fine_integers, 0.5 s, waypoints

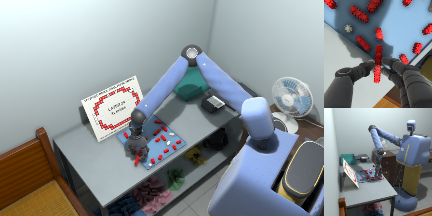R 692 72 833, -3 -2 -100, -93 -38 4, 15, tips 0 -19 176, 15 18 178, -15 18 178. Base. Camera -61 921 2320, 41 -59 -69, -80 -60 3
69210,7205,83331,25756,-17299,-226,1498,0,-1899,17647,1517,1849,17784,-1517,1849,17784,0,0,0

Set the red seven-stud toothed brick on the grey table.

71344,16589,82847,28494,-12226,-116,4,0,-1614,17562,1517,1668,17778,-1517,1667,17777,-1,1,1
